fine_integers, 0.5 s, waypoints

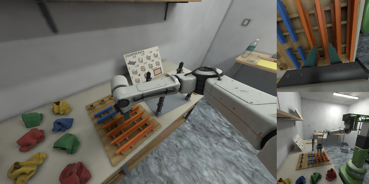R 806 19 115, 1 0 -100, -100 -2 -1, 34. Base. Head -37 43. Camera 507 145 595, 58 -44 -68, -60 -80 0
80614,1862,11469,-22352,22014,-78,3367,0,0,0,-6497,7500

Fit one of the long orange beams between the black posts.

80684,1745,11459,-22351,22017,-64,3367,-642,-12,-1,-6502,7472
